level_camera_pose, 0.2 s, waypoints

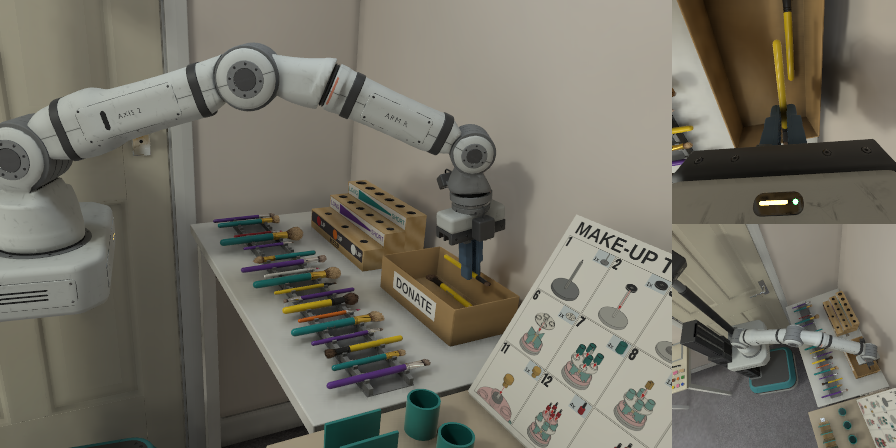R 258 423 932, 13 99 6, 90 -15 41, 7. Camera 522, 2 35 94, 100 -4 0
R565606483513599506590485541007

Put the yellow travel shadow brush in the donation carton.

R565610483513599506590485542000
